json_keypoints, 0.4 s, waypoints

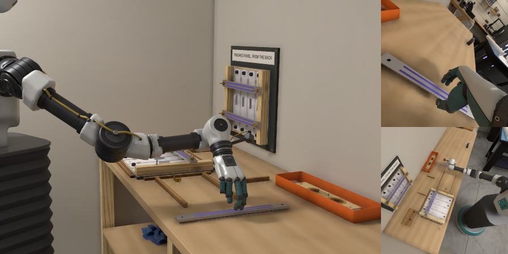R 347 -729 38, -1 0 -100, -50 -87 0, 43, tips 15 18 124, 23 76 126, 6 76 125, -10 40 66, -21 39 59. Base. Camera -793 -1505 509, 76 63 -18, 64 -77 1
{"arm": {"points": [348.1, -729.7, 158.0, 363.2, -702.1, 38.0, 331.7, -756.7, 38.0], "thumb": [14.9, 17.8, 124.3], "index": [23.3, 75.8, 125.7], "middle": [6.3, 76.0, 125.4], "ring": [-9.8, 40.3, 65.9], "little": [-20.9, 38.7, 59.4]}, "base": [0.0, 0.0, 0.000]}

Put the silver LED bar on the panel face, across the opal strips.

{"arm": {"points": [346.6, -730.2, 136.4, 362.6, -702.2, 16.6, 331.2, -756.6, 16.2], "thumb": [15.0, 17.7, 124.3], "ring": [-9.8, 40.4, 66.1], "little": [-20.6, 38.7, 59.4]}, "base": [0.0, -0.1, 0.000]}
